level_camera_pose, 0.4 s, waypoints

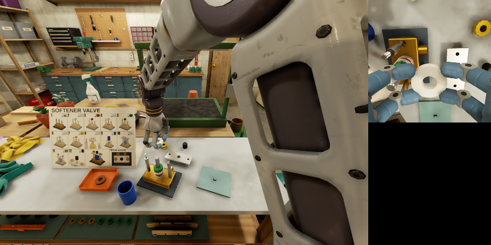R -112 387 440, -1 100 1, 33 -1 94, 28, tips 18 -23 130, 18 20 131, -18 19 130, -18 -20 130. Camera 551, 0 54 84, 100 0 0
R472597360499600501533499594028t500500500i500500500m500500500r500500500

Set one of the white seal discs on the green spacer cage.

R473598344499600500533500594013t500504499i500493497m500495497r500507497
